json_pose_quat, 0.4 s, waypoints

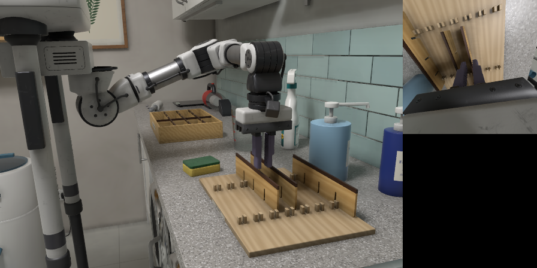R 592 -338 1009, 0 0 -100, -100 2 0, 14. Base. Camera 290 -968 1248, 24 94 -24, 97 -26 -3
{"arm": {"position": [0.592, -0.338, 1.009], "rotation": [0.002, -0.701, 0.713, 0.000], "gripper": 0.014}, "base": [0.000, 0.000, 0.000]}

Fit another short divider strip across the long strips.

{"arm": {"position": [0.591, -0.339, 0.972], "rotation": [0.002, -0.704, 0.711, 0.001]}}
